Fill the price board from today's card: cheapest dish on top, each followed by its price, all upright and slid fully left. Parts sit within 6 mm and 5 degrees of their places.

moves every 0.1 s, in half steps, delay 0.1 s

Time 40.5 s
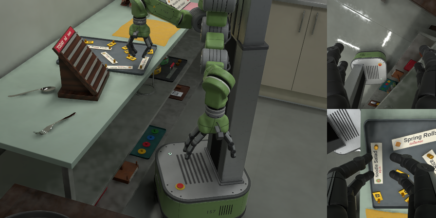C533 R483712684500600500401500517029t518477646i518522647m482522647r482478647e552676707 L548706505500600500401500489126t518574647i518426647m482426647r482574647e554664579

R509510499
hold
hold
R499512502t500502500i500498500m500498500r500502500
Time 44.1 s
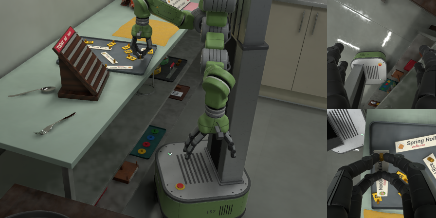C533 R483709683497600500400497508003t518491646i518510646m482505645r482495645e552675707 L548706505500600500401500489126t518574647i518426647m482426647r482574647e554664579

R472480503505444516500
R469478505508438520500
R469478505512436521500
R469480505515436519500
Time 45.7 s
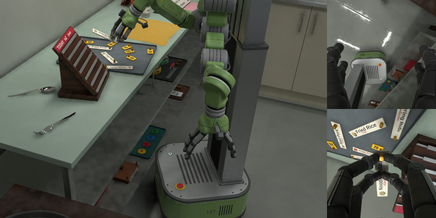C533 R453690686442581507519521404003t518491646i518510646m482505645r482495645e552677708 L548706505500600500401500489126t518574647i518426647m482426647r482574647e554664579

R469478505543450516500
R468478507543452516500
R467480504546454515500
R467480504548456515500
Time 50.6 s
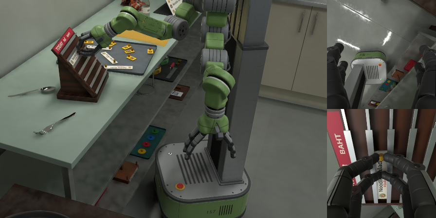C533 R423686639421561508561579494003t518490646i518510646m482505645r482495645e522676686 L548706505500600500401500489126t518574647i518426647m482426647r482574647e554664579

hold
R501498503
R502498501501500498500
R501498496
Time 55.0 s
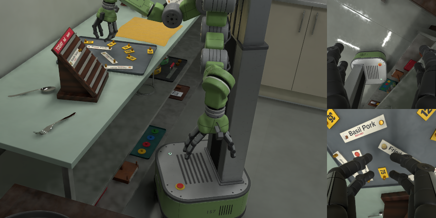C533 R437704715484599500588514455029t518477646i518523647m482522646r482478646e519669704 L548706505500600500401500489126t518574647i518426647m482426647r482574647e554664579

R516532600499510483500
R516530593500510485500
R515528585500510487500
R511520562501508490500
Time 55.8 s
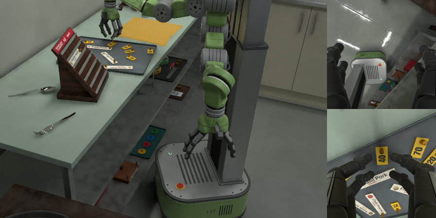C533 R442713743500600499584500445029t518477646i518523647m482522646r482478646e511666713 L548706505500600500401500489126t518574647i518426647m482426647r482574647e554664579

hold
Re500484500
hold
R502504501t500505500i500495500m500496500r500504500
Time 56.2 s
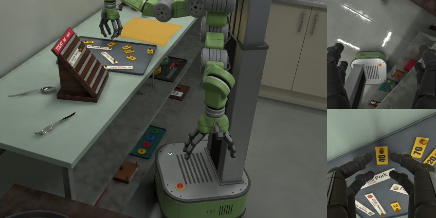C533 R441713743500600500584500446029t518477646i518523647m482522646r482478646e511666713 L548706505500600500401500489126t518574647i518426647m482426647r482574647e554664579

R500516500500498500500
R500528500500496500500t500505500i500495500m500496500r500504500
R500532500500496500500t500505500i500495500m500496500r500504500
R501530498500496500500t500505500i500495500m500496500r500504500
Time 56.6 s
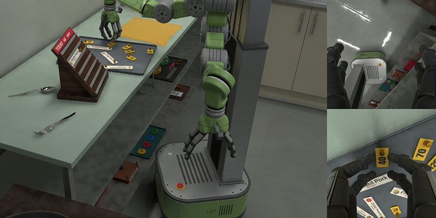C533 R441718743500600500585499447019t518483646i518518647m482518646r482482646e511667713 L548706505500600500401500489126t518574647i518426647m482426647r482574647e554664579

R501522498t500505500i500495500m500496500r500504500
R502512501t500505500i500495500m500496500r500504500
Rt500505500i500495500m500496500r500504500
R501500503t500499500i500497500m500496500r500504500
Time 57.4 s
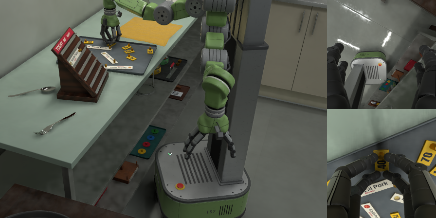C533 R441722743500600500586499448009t518488646i518513647m482509646r482491646e511670713 L548706505500600500401500489126t518574647i518426647m482426647r482574647e554664579

Ri500499500m500499500r500501500
Rt500504499i500494498m500495497r500505497
Rt500508498i500489496m500490495r500510495
Rt500509497i500487495m500488494r500512494
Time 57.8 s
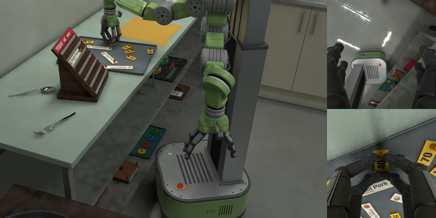C533 R441722743500600500586500448007t518488646i518511646m482506646r482494646e511670713 L548706505500600500401500489126t518574647i518426647m482426647r482574647e554664579

hold
Rt500508497i500487495m500488495r500512495
Ri500488495
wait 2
R503500499
hold
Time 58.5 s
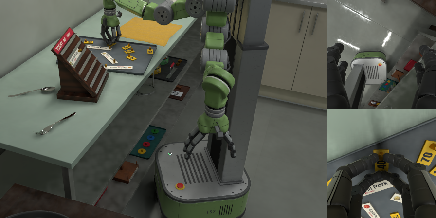C533 R441722743500600500586500448005t518489646i518510646m482506646r482495646e511670713 L548706505500600500401500489126t518574647i518426647m482426647r482574647e554664579

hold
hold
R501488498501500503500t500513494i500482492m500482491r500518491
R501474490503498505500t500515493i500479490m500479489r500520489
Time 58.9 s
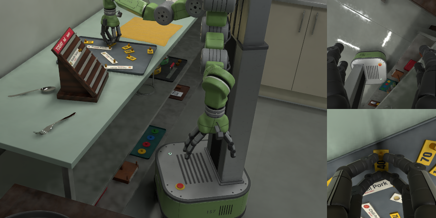C533 R441722742500600500586500448005t518489646i518510646m482506646r482495646e511670713 L548706505500600500401500489126t518574647i518426647m482426647r482574647e554664579

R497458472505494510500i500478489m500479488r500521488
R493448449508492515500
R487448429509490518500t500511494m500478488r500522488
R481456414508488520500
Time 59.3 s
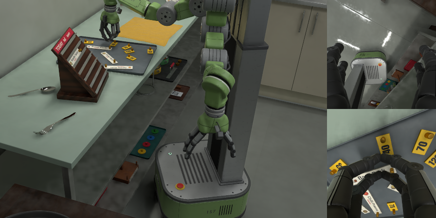C533 R440714736493600504587508452000t518494645i518504644m482505646r482495646e515669709 L548706505500600500401500489126t518574647i518426647m482426647r482574647e554664579

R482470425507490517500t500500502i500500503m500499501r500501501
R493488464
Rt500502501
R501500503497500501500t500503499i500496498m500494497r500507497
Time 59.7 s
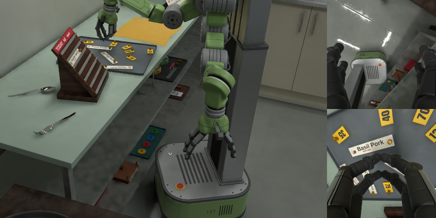C533 R436707722481598509588521458000t518492647i518506647m482507647r482493647e520670705 L548706505500600500401500489126t518574647i518426647m482426647r482574647e554664579

R501500503t500508496i500488494m500486493r500514493
Rt500504498i500494497m500492497r500508497
R503498503t500503499i500495498m500494498r500506498
R506502513499498497500t500497500i500503500m500501499r500499499
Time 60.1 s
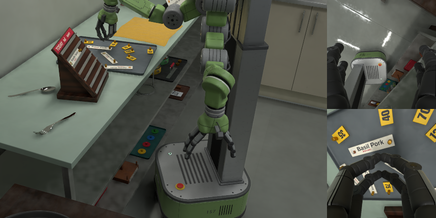C533 R436707722481598508588521458000t518493646i518505646m482506647r482494647e520671705 L548706505500600500401500489126t518574647i518426647m482426647r482574647e554664579

R512506529498494493500t500489500i500513500m500511499r500488499
R518512550496488486500t500485500i500517500m500517499r500483499
R525518567495484482500m500515500
R527520572494484479500m500508500r500492500
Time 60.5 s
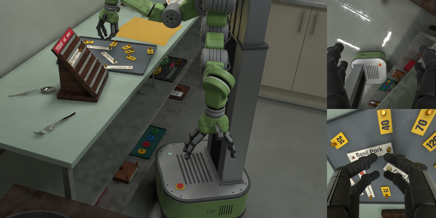C533 R439709728486599506591515462016t518483647i518515646m482515646r482485646e519669706 L548706505500600500401500489126t518574647i518426647m482426647r482574647e554664579

R525518567493484481500
R518512550495488488500
R512506529498494493500
hold
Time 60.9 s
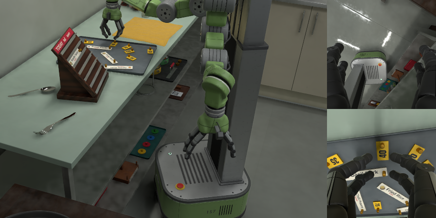C533 R444713741499600500596501472029t518477647i518522647m482522646r482477646e514665712 L548706505500600500401500489126t518574647i518426647m482426647r482574647e554664579

hold
R502500501
hold
hold
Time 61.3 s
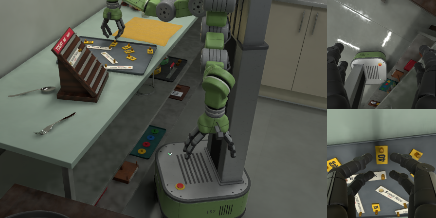C533 R444713743500600500596500473029t518477647i518523647m482522646r482477646e514665712 L548706505500600500401500489126t518574647i518426647m482426647r482574647e554664579

R501500503
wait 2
R502512501500498500500t500501500i500499500
R502524501t500505500i500495500m500496500r500504500
R500530500
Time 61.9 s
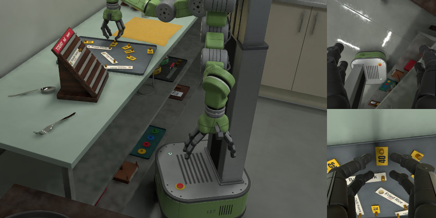C533 R444715743500600500597500474028t518478647i518522647m482522646r482477646e514666712 L548706505500600500401500489126t518574647i518426647m482426647r482574647e554664579

R500532500t500505500i500495500m500496500r500504500
R502526501t500505500i500495500m500496500r500504500
R502516501t500505500i500495500m500496500r500504500
R502508501t500505500i500495500m500496500r500504500
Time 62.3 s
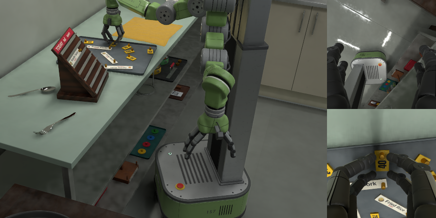C533 R444722743500600500597500474015t518485647i518516647m482517646r482482646e514669712 L548706505500600500401500489126t518574647i518426647m482426647r482574647e554664579

Rt500505500i500495500m500496500r500504500
Rt500505500i500495500m500496500r500504500
R502500501500498500500t500501500i500499500m500496501r500504501
Rt500500499m500496500r500504500
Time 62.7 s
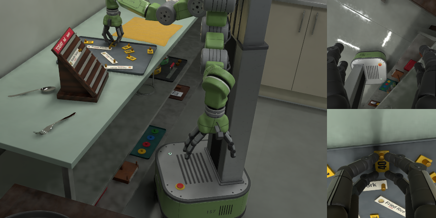C533 R444722743500600500597500474007t518489647i518512647m482513646r482487646e514669712 L548706505500600500401500489126t518574647i518426647m482426647r482574647e554664579

Ri500500499m500495500r500505500
Rm500495500r500506500
Rm500495500r500505500
R502498501t500502500i500496499m500498499r500502499
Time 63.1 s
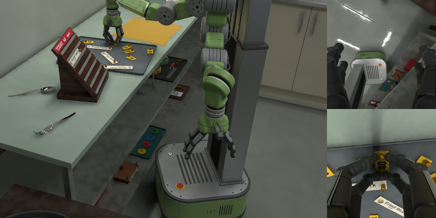C533 R444722743500600500597500475008t518488647i518513647m482507647r482493647e514669712 L548706505500600500401500489126t518574647i518426647m482426647r482574647e554664579

Rt500506498i500491497m500494496r500506496
Rt500509497i500486495m500489494r500511494
Rt500509496i500486494m500489494r500511494
Rt500510496m500489495r500512495
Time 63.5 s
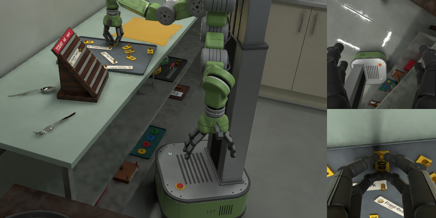C533 R444722743500600500597500475005t518490647i518511646m482506645r482494646e514669712 L548706505500600500401500489126t518574647i518426647m482426647r482574647e554664579

hold
R502498501m500489495
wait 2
R501488496501500503500t500511495i500484493m500486494r500513493
R499474489504500506500t500512494i500482492m500484492r500515492
R494456473508498509500r500516492
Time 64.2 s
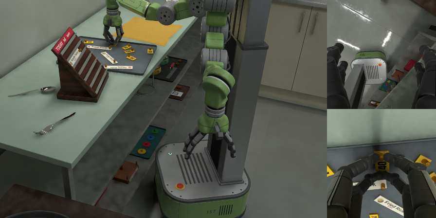C533 R444721742500600500597501475005t518490647i518511646m482506645r482495646e515669712 L548706505500600500401500489126t518574647i518426647m482426647r482574647e554664579

R486442453511498512500
R480442433512498514500
R474448418511498518500
R472456411510498520500
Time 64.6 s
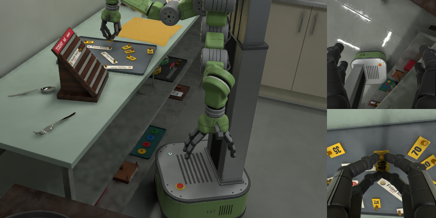C533 R441710732491599508597511477004t518490646i518511646m482506645r482495646e518668707 L548706505500600500401500489126t518574647i518426647m482426647r482574647e554664579

R473462407510498520500
R478466405508496521500
R483464404507496525500
R488462406505494529500
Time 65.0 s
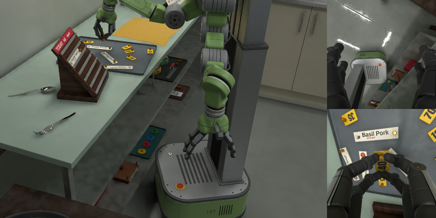C533 R434701712475596516594528480004t518490646i518511646m482506645r482495646e522670702 L548706505500600500401500489126t518574647i518426647m482426647r482574647e554664579

R495460406504494533500
R502456408502492539500
R506454409500490540500e544516501
R509454408500490544500
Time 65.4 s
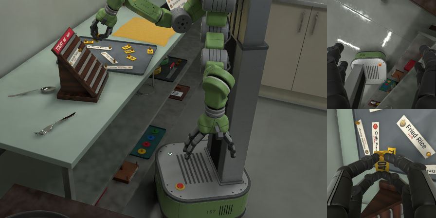C533 R432691689448584518583554487004t518490646i518511646m482506645r482495646e531674699 L548706505500600500401500489126t518574647i518426647m482426647r482574647e554664579

R506458409502490547500
R498470415502490545500
R489482423502490539500
R486494445502494528500
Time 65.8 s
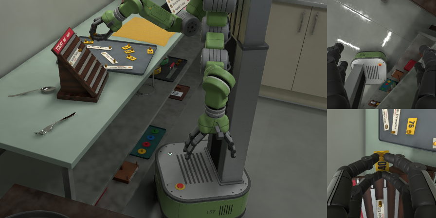C533 R432683671425564516564576493004t518490646i518511646m482506645r482495646e535678700 L548706505500600500401500489126t518574647i518426647m482426647r482574647e554664579

R487500469501496515500
R494500487500498506500
hold
hold
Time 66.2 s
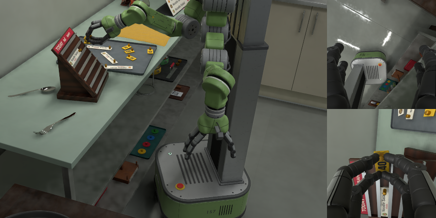C533 R429682662416553514553585495004t518490646i518511646m482506645r482495646e535680700 L548706505500600500401500489126t518574647i518426647m482426647r482574647e554664579

hold
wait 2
R501500504
hold
R501500504
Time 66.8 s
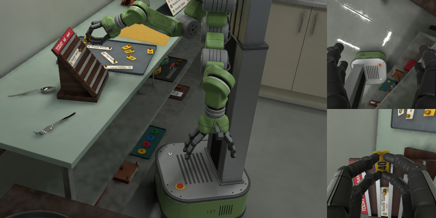C533 R429682662416553514553585495004t518490646i518511646m482506645r482495646e535680700 L548706505500600500401500489126t518574647i518426647m482426647r482574647e554664579

hold
hold
R497502501499502502500
R496504501499504502500
R496506501499506502500
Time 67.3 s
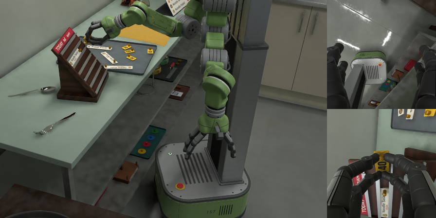C533 R429682663416553515553585495004t518490646i518511646m482506645r482495646e535681700 L548706505500600500401500489126t518574647i518426647m482426647r482574647e554664579

R496506501499506502500
R494508500
R493508502
R495506503499500497500
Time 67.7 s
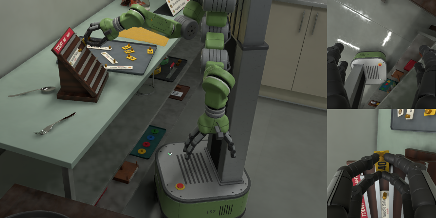C533 R427684662416552517552585493004t518490646i518511646m482506645r482495646e533681699 L548706505500600500401500489126t518574647i518426647m482426647r482574647e554664579

R499504502
R501504503
R502504501501500498500
R500502500498500493500
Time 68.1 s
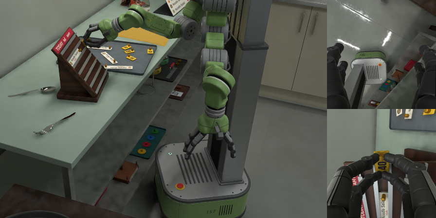C533 R427685662417553517553585493004t518490646i518511646m482506645r482495646e533681698 L548706505500600500401500489126t518574647i518426647m482426647r482574647e554664579

R496498499497498491500
R492498499495498488500
R492498498495498490500
R497498491
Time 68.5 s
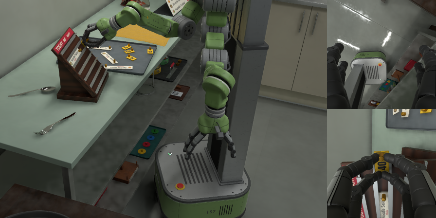C533 R425686661421560515559580491004t518490646i518511646m482506645r482495646e530680696 L548706505500600500401500489126t518574647i518426647m482426647r482574647e554664579

R500498481499500497500
R499498470498498499500
R498498461496494501500
R497498457
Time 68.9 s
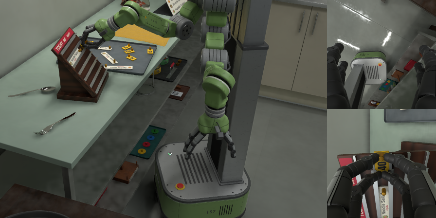C533 R425686656422561513560579491004t518490646i518511646m482506645r482495646e528679694 L548706505500600500401500489126t518574647i518426647m482426647r482574647e554664579

R498498460
R499498470
R500498481498498499500
hold
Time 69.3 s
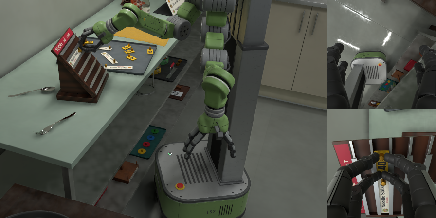C533 R424685648422561511560579491004t520490646i518511646m482506645r482495646e524678690 L548706505500600500401500489126t518574647i518426647m482426647r482574647e554664579

hold
hold
hold
hold
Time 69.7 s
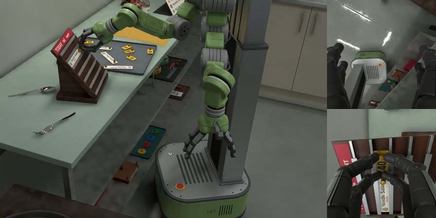C533 R424685648422561511561579491004t520490646i518511646m482506645r482495646e524678690 L548706505500600500401500489126t518574647i518426647m482426647r482574647e554664579

hold
hold
hold
hold
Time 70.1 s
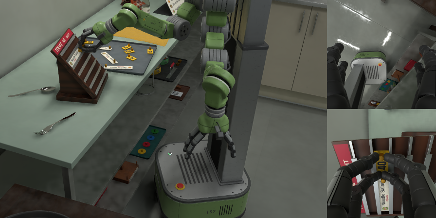C533 R424685648422561511561579491004t520490646i518511646m482506645r482495646e524678689 L548706505500600500401500489126t518574647i518426647m482426647r482574647e554664579

Rt499513494i501483492
R503498499i501483492
Ri501482492
Ri502482492
R502498501500498500500t499507497i501490496m500491496r500509496
R504498501500496500500t500501500i500499500m500499500r500501500
R505496504502494501500t500499500i500501500m500501500r500499500
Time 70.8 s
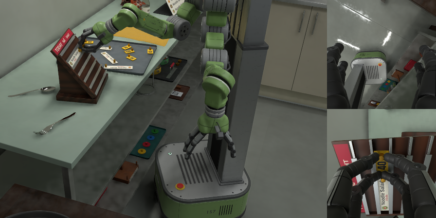C533 R424686648422561510561579491005t519490646i518511646m482506646r482494646e524678690 L548706505500600500401500489126t518574647i518426647m482426647r482574647e554664579

R504496506502494501500t500498500i500501500m500501500r500499500
R504498506500494500500t500498499i500501499m500502499r500498499
R503498505t500497499i500502499m500502499r500498499
Rt500495500i500505500m500507500r500492500
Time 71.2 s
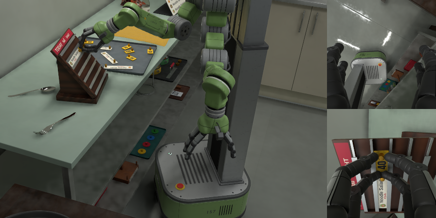C533 R425685648421561507561579494010t519487646i518513646m482508645r482492645e526679691 L548706505500600500401500489126t518574647i518426647m482426647r482574647e554664579

Rt499497501i500504501m500508501r500492501
Ri500502500
Rt499505500i500495500m500497501r500503501
R501500503m500496501
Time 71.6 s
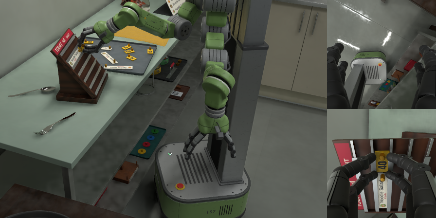C533 R425685648421561507561579494016t519484647i518517647m482515646r482485646e526679691 L548706505500600500401500489126t518574647i518426647m482426647r482574647e554664579

Rt500505500i500495500m500495500r500505500
R501500503t500505500i500495500m500494500r500506500
Rt501500500i500499500m500494500r500506500
Rt500499500m500494500r500506500
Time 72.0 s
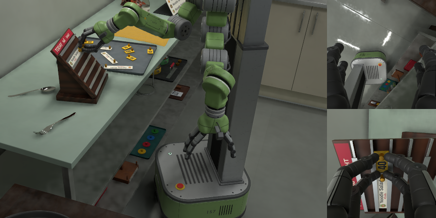C533 R425685648421561507561579494007t518489647i518512647m482509647r482491647e526679691 L548706505500600500401500489126t518574647i518426647m482426647r482574647e554664579

Rt500504498i500494498m500497498r500503498
Rt500509497i500490496m500492495r500508495
Rt500512495i500485494m500488493r500512493
hold
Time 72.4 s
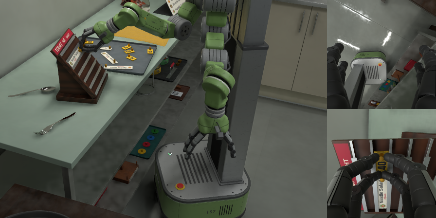C533 R425685648421561507561579494005t519490647i518511647m482506646r482494646e526679691 L548706505500600500401500489126t518574647i518426647m482426647r482574647e554664579

hold
R502498501502504501500t500509496
hold
R501496498502502501500
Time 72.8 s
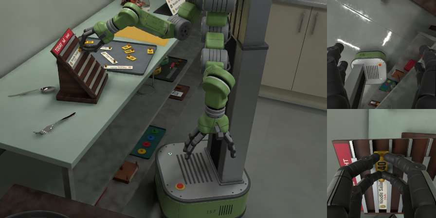C533 R425685648421561509561579494004t519491646i518511647m482506646r482494646e525679691 L548706505500600500401500489126t518574647i518426647m482426647r482574647e554664579

R500498494
R501498492
R501498492
R501498492
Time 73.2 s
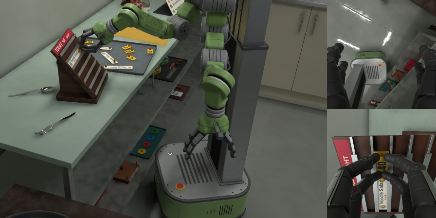C533 R424685646421561510561579494004t519491646i518511647m482506646r482494646e524678689 L548706505500600500401500489126t518574647i518426647m482426647r482574647e554664579

R502498494
hold
R502500501
hold
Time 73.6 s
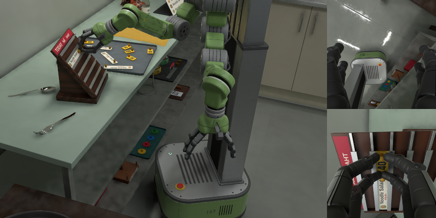C533 R424685645421561510561579494004t519490646i518511647m482506646r482494646e524678688 L548706505500600500401500489126t518574647i518426647m482426647r482574647e554664579

hold
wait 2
R502498501
hold
hold
